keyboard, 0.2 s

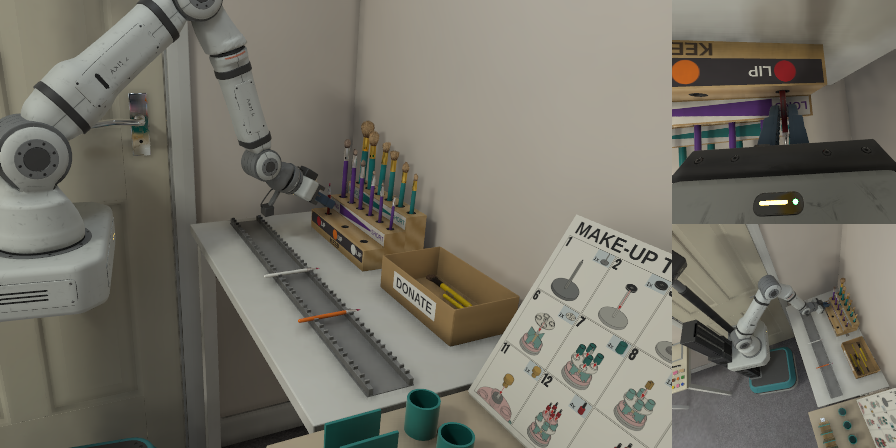R -2 443 1345, 66 54 52, -61 -1 79, 10. Camera 522, 2 35 94, 100 -4 0

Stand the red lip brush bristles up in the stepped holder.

> z16
